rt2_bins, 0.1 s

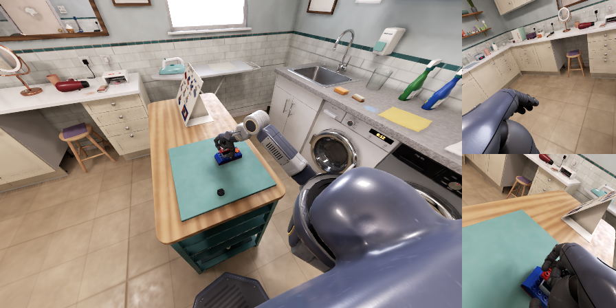R 521 -280 104, -1 19 -98, 99 16 2, 27, tips 15 18 107, 16 77 108, 6 44 74, -10 40 66, -21 39 60. L 233 389 245, 35 -17 -92, -79 -58 -19, 96, tips 15 12 123, 21 -106 124, 4 -106 125, -13 -107 122, -28 -104 102. Base. Head -33 45. Camera 99 -45 591, 59 -39 -71, -55 -84 0

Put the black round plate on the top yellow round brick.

0 121 134 124 125 128 148 181 128 128 128 128 128 128 128 128 128 128 128 128 128 128 128 128 128 128 128 128 128 0 128 128 128 128 128 128 128 128 128 128 128 128 128 128 128 128 128 128 128 128
